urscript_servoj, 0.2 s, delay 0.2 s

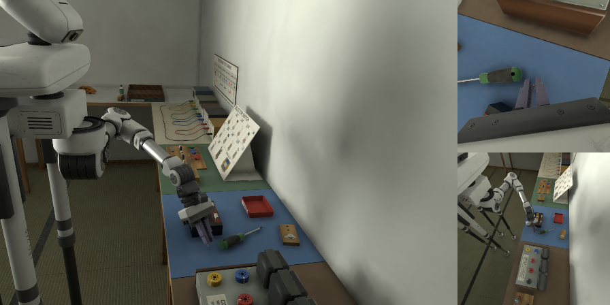R joints -90 92 111 140 108 39 -3, 600 10 39, 39 -45 -81, -76 -65 -1, 10. Torso joints 659. Base. Camera 491 -907 709, 16 92 -37, 99 -14 7
servoj([-1.5711, 1.6068, 1.9353, 2.4465, 1.8769, 0.6819, -0.0606])
rq_move(233)
set_torso([0.659])
set_base([0.000, 0.000, 0.0000])

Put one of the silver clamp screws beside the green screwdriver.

servoj([-1.5698, 1.6006, 1.9439, 2.4427, 1.8879, 0.6826, -0.0619])
rq_move(255)
